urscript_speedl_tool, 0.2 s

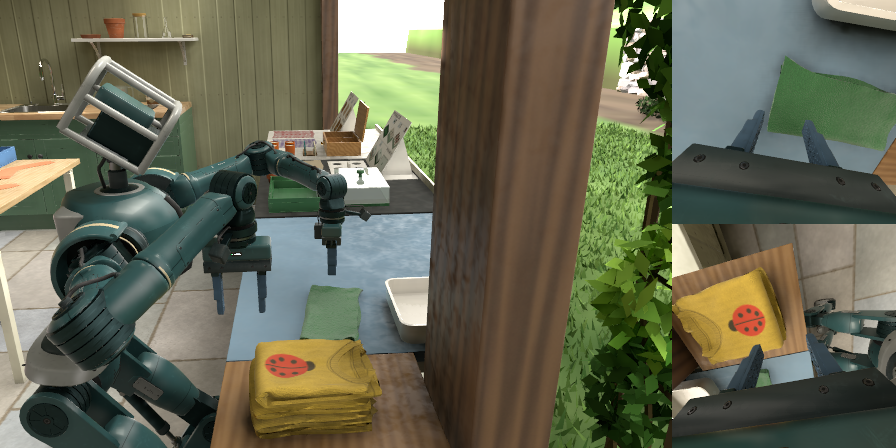R -167 451 865, 0 100 0, -100 0 -8, 60. L -12 573 1312, 0 100 -7, -3 -7 -100, 54. Base. Camera 1454, 0 33 94, 100 1 0

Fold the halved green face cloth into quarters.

speedl(in_tool([0.000, 0.000, 0.000, 0.00, 0.00, 0.00]), a=5) # right
rq_move(116) # right
speedl(in_tool([0.008, -0.003, 0.039, 0.00, 0.00, 0.00]), a=5) # left
rq_move(130) # left
set_base([0.000, 0.000, 0.00])
